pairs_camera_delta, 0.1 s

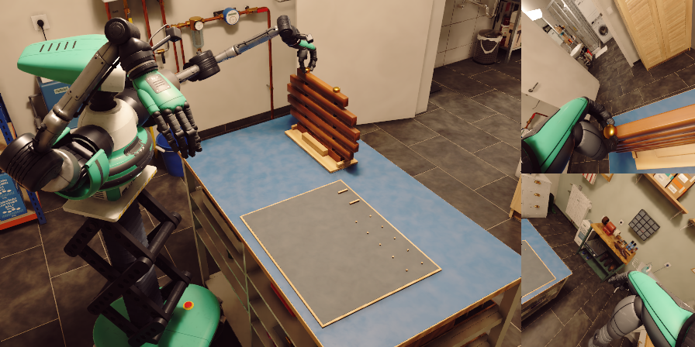R -167 -73 974, 5 81 59, 70 39 -60, 96, tips 15 -12 123, 21 106 124, 4 106 125, -13 107 122, -28 104 102. L 180 -408 1885, 5 80 60, -71 45 -54, 19, tips 17 -31 124, 23 -64 125, 6 -65 125, -10 -40 62, -21 -39 56. Base. Camera 1096, -5 -81 -58

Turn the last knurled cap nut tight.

R: position x=+1 y=+1 z=+0 | L: position x=+1 y=+1 z=+0 rotation rx=+1.1 ry=+23.2 rz=+17.0 grip=-15 thumb thumb_x=-2 thumb_y=-6 thumb_z=-2 index index_x=+0 index_y=+4 index_z=-1 middle middle_x=+0 middle_y=+3 middle_z=-1 ring ring_x=+0 ring_y=+0 ring_z=-3 little little_x=+1 little_y=-1 little_z=-2 | base forward=+0 left=+0 turn_left=+0.0
